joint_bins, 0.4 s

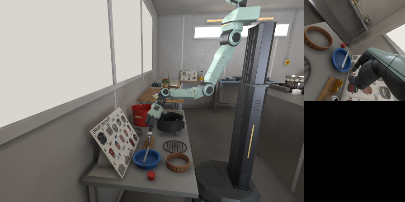R joints -28 20 74 31 -59 -73, 599 385 160, 33 7 -94, 5 99 9, 6, tips 20 37 147, 21 72 147, 8 52 87, -13 48 78. Torso joints 740. Base. Camera 402 1311 597, 20 -95 -25, -98 -20 0

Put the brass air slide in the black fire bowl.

135 144 87 136 134 82 45 128 128 128 128 128 128 128 128 128 128 128 127 128 128 128 128
